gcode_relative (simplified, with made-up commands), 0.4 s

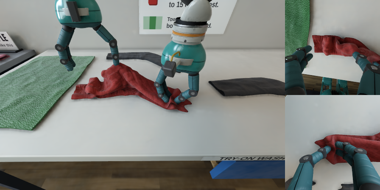R 430 -85 839, -1 0 -100, 50 87 0, 11, tips 0 -13 145, 12 15 146, -12 15 146. L 496 137 912, 0 1 -100, 16 -99 -1, 106, tips 0 62 146, 12 -61 147, -12 -61 146. Base. Head 0 40. Camera 193 0 1047, 77 0 -64, 0 -100 0

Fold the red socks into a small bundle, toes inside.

T1 G91 G1 X1.0 Y3.4 Z0.2 A0.0 B0.0 C0.0 S0.0
T1 M100 (thumb) 0.0 5.3 0.2
T1 M100 (index) 0.0 -5.2 0.3
T1 M100 (middle) 0.0 -5.2 0.4
